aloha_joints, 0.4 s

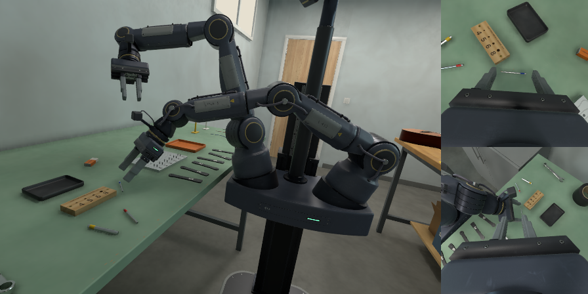R joints 47 2 -31 78 32 101 -120, 241 -535 256, 49 43 -76, 67 -74 1, 31. L joints -75 86 -1 38 -33 44 48, 324 -491 47, 46 -45 -77, -70 -72 0, 78. Torso joints 515. Camera 886 -66 331, -93 -25 -26, -28 95 11
[-1.304, 1.500, -0.023, 0.668, -0.580, 0.764, 0.832, 0.71, 0.826, 0.039, -0.546, 1.365, 0.566, 1.761, -2.103, 0.28, 0.515]

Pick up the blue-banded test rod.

[-1.287, 1.576, -0.026, 0.608, -0.581, 0.732, 0.824, 0.71, 0.826, 0.038, -0.546, 1.365, 0.566, 1.761, -2.103, 0.28, 0.515]
